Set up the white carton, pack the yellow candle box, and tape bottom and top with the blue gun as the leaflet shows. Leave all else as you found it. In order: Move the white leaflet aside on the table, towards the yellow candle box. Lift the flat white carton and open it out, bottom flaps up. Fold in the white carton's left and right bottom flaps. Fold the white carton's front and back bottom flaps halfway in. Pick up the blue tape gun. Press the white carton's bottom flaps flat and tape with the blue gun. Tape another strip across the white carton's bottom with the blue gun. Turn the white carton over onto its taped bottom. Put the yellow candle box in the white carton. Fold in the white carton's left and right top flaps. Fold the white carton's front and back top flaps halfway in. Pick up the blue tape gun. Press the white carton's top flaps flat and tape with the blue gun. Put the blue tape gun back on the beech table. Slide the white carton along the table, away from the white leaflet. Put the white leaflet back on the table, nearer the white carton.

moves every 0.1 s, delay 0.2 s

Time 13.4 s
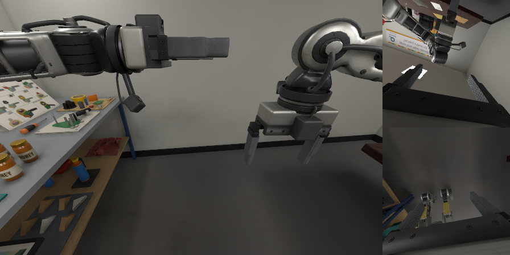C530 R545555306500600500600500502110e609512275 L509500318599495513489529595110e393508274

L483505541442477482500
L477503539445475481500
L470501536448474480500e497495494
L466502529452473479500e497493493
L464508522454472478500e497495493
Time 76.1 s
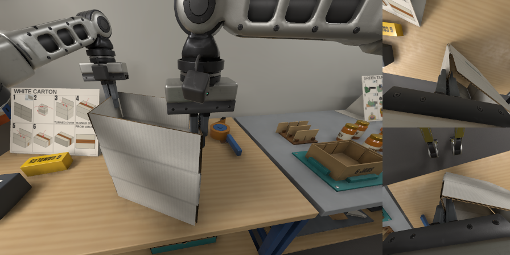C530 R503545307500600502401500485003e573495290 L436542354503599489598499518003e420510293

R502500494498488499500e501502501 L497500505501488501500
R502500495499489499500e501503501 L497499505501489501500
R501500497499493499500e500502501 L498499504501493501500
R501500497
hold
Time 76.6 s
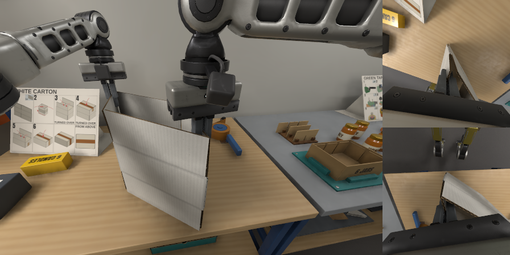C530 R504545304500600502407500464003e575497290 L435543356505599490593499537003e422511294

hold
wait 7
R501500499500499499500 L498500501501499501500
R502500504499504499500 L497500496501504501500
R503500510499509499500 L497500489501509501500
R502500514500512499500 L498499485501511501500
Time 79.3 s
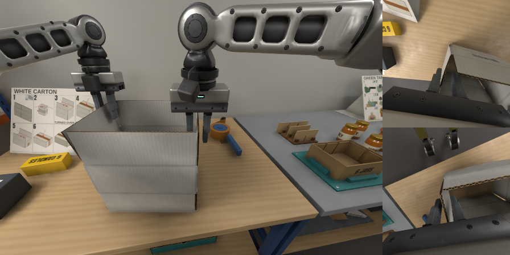C530 R503549317500600500400500498023e570499292 L436547343500600490600500503023e405511285

hold
R500500500500500500500
L500500500
R500500502 L500500498501500500500
R498496512500500502500 L502498487503500498500
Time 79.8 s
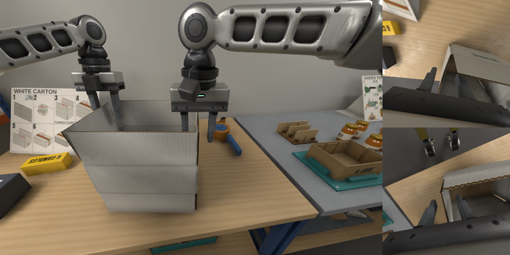C530 R503549317500600500400500498046e570499293 L436547343500599489600500503046e406511286

R497492523500500504500e494501502 L503495474506500496500
R496489528500500505500 L503494467507500495500
R495489526501500505500 L505494469506500495500
R490492516501500506500 L511495481503500494500
R484495506500500508500 L517495494501500491500
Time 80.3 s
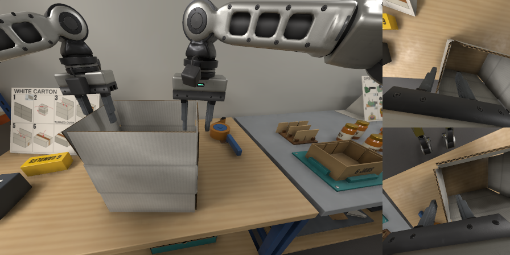C530 R501545327494600499400494498046e568500294 L438545332506600498600494503046e396511278

R480498501500500511500 L520498499500500489500
R478501500500500512500 L521501501500500489500
R478505499500500511500e502506503 L521506500500501489500
R479510499500500510500 L520509500500501490500
R482513499500500510500 L517512501500500490500
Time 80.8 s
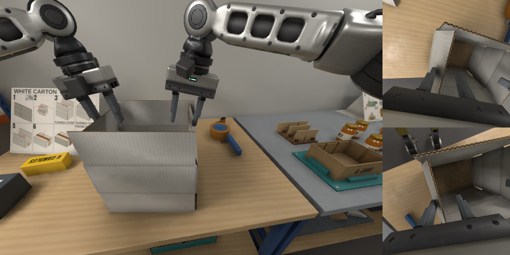C530 R492544330478597500403478498047e567503296 L447544329522598501597478502047e392513275

R485516500499500509500 L515515501499500490500
R488518500499500507500 L512518501500500493500
R491520499500500504478 L509520502500500497478
R498522496500500498500 L502522505500500502500e501503502
R505524492499500493467 L494523508500500507460
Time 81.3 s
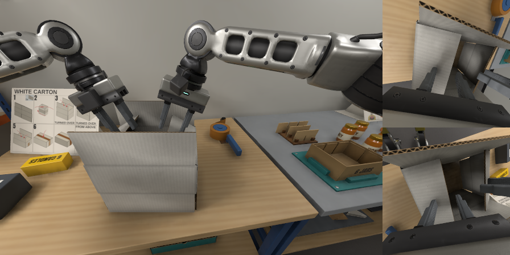C530 R484550330463593500407463498045e568509298 L455550329537593501593463502045e390519275

R512524490500499489500e497496499 L488523509500500511476
R515522490500500487500 L484523509500500513500
R514521492499500487500 L484523509499500513500
R511521494499500488500 L488520507499500511500
R511521496499500489500 L490517505500499511500
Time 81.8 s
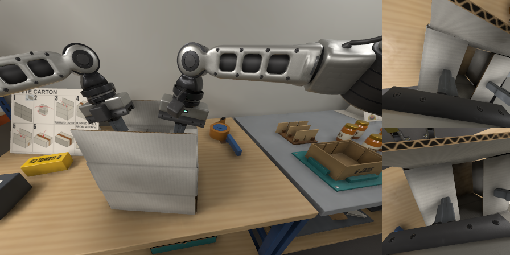C530 R488560326478597500403478498000e567508298 L451561332522598501598478502000e392519278

R512519498499500489500 L488516503501499511500
R512518499499500488500 L487514502501500511500
R513515499499500489500 L487512502500500511500
R512511500500500490500 L488510501500500510500
R512508500500500492500 L488509501500499508500
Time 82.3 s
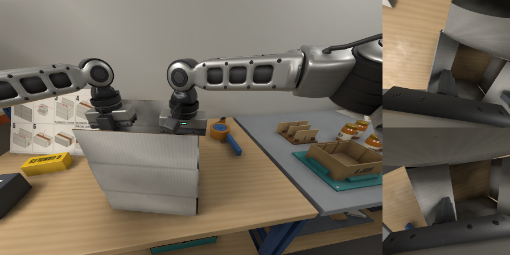C530 R493569325497600500400497498000e562509299 L446568334502600500600498502000e395519281

R511506500500500494500 L488508500499499506500
R511504500500500496500e501496498 L489506500499500504500
R508502500500500497500 L492505500
R504501500
hold
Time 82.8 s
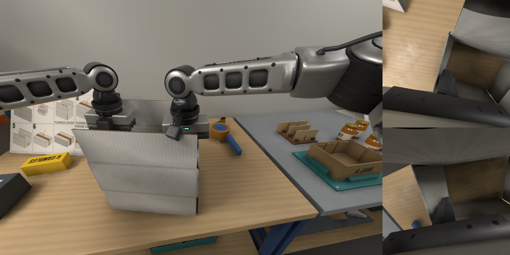C530 R497571325506600501400506498000e561508299 L442570334495600500600505502000e395519281

hold
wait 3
R500500500499500500500 L496503500e500497499
R493492500499500504500 L503496500499499497500
R486483500500500509500 L512486500499499491500
R485475500500500511500 L515475501500500489500
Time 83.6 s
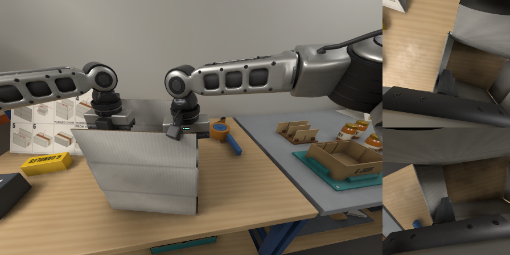C530 R497570325505600500400505498000e561507298 L442570333495600500600505502000e395518281

R487473499500500510500 L513472501501500490500
R492482500500500506500 L508482500500500494500
hold
hold
L500501501
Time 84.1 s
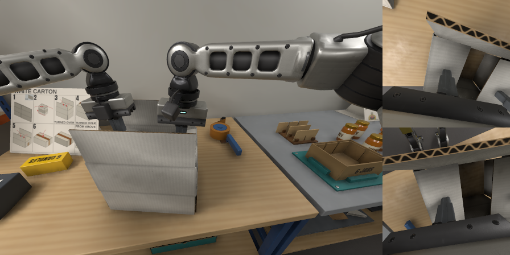C530 R491560325490599500401490498000e563506298 L448560333511599500599489502000e395517280

R501498500499501500500 L499498501501501500500
R507484500499505500500e505490495 L492484501502505500500
R514469500498510501500e510483491 L486469500502510500500
R516464499498513501500 L484464500503513501500
R514468499498514501500 L486468501503514501500
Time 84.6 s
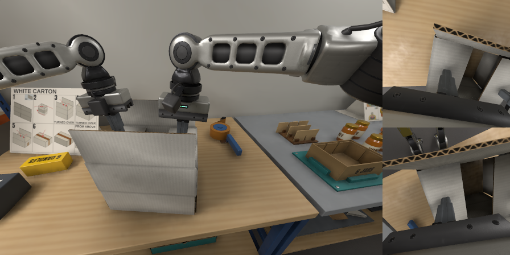C530 R494553325489599499401489505000e565503296 L445553334511599501599489494000e395515279

R511475498497515501500 L488475502504515501500
R509481498497516501500 L491480502504516500500
R506486498497517500500 L494486503504517500500
R504490498497518501500e503491493 L496491504504518501500e500495498
R503492497497518501500 L497493504504518501500
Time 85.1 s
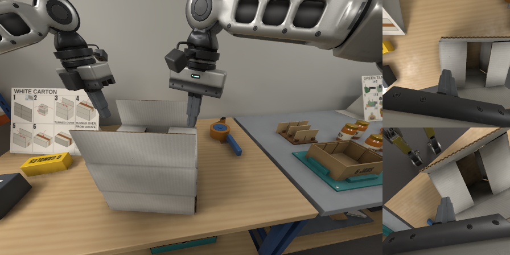C530 R499540324487599498407489534000e569497292 L440540335511599505593492465000e394512277

R504492497497518501500 L497491503505518501500
R503492497497518501500 L497492503505518501500
R503492497497518501500 L496493504504518501500
R503492497497518501500 L496492504504518500500
R504492497497518501500e503492493 L497491503505518500500
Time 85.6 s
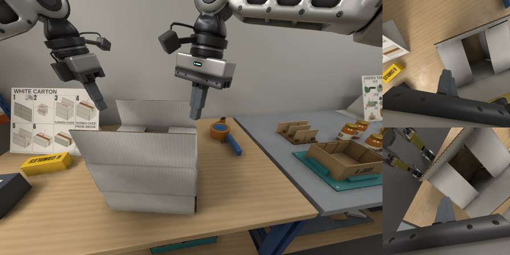C530 R501536322485599497422489562000e571494290 L438536336511599510578497438000e394511276

R503492497497517501500 L497492503505518501500
R503492497497517501500 L497492503505518501500
R504492498497518501500 L497492504504518500500
R504492497497518501500 L497492504504518500500
R503492497497518501500e503492493 L497492503505518501500e500496499
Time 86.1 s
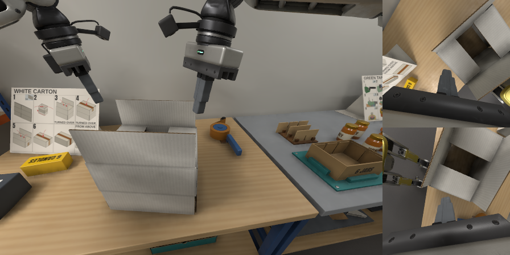C530 R503531321482598498450493586000e574490286 L436531338515598514550504413000e394511276

R503492497497518501500e502491492 L497492503505518501500
R503492497497518501500 L497491503504518501500
R503492498497518501500 L497492503504518501500
R503491498497518501500 L497492503505518500500
R503492498497516501500 L497493503504517500500
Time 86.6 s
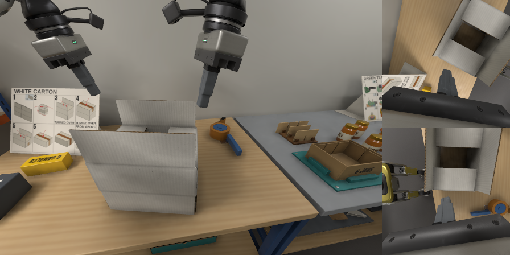C530 R505527319479598499482497598000e576487282 L434527340519597516518513402000e395510276

R502495498498510500500 L498495502502510500500
L500498501501503500500
R500500500
hold
R497501498 L503501502500500500500
